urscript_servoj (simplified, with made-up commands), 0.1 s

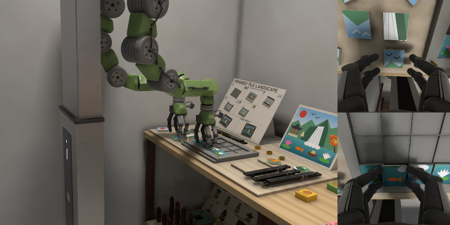R joints -21 -13 48 49 149 100 -101, 444 -61 46, 1 0 -100, 2 -100 0, 50, tips 19 -31 147, 18 35 146, -18 33 147, -18 -33 146. L joints -12 -18 31 78 143 112 -113, 402 128 55, 0 0 -100, 3 -100 0, 66, tips 19 41 147, 18 -41 146, -18 -40 146, -18 41 147. Torso joints 842. Base. Camera -511 -1508 581, 45 86 -22, 89 -46 3
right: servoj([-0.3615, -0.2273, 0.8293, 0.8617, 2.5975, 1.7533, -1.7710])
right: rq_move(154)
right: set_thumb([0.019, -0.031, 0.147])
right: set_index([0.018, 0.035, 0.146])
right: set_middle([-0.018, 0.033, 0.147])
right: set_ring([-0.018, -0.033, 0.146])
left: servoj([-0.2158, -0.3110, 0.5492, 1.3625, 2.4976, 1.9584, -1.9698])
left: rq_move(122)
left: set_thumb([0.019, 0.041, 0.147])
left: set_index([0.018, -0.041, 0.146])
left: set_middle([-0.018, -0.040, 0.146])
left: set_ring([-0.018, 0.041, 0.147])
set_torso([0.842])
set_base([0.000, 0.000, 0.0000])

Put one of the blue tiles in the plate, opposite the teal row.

right: servoj([-0.3626, -0.2289, 0.8294, 0.8637, 2.5991, 1.7511, -1.7685])
right: rq_move(184)
right: set_thumb([0.018, -0.023, 0.145])
right: set_index([0.018, 0.021, 0.144])
right: set_middle([-0.018, 0.018, 0.144])
right: set_ring([-0.018, -0.020, 0.144])
left: servoj([-0.2170, -0.2853, 0.4983, 1.3287, 2.5412, 1.8717, -1.9249])
left: rq_move(121)
left: set_index([0.018, -0.040, 0.146])
set_base([0.000, 0.000, 0.0001])
